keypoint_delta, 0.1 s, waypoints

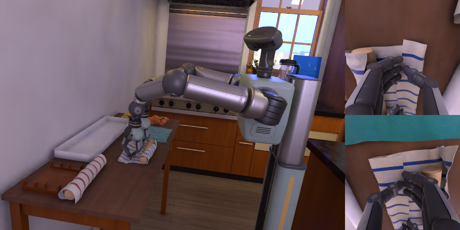R -138 522 1290, -6 100 1, 99 6 -14, 0, tips 0 -7 142, 23 7 145, 0 8 146, -23 7 145. L -160 523 1119, -8 100 2, -99 -8 14, 0, tips 0 9 144, 23 -8 146, 0 -8 146, -23 -8 146. Base. Camera 545, 2 27 96, 100 -8 0

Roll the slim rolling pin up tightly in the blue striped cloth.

R500500500496499501505500499t500495502i500503501m500502501r500503501 L500500500496499501505500499t500502502i500497501m500498501r500498501 B500500500
